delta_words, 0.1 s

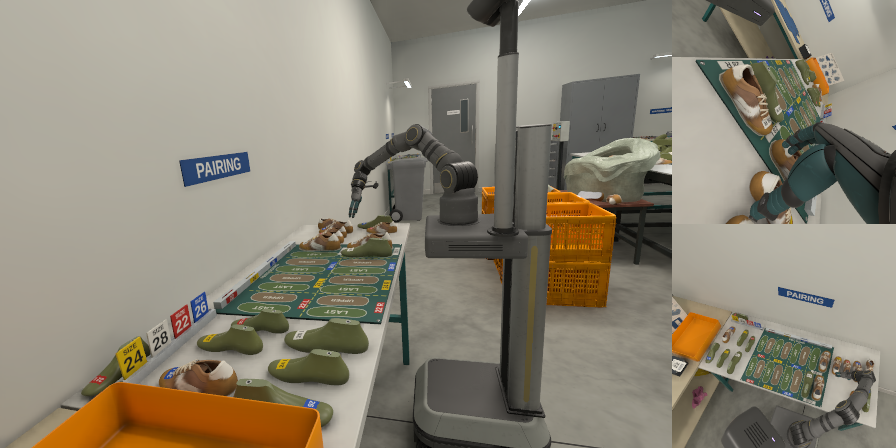R 52 338 1509, -23 97 6, -25 0 -97, 75, tips 13 -4 105, 17 83 105, 3 83 105. Base. Camera 464, -2 24 97, 100 9 0

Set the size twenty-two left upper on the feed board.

R right 60 down 1 away 38 ccw 1 open 1t500500500i500501500m500500500 B500500500
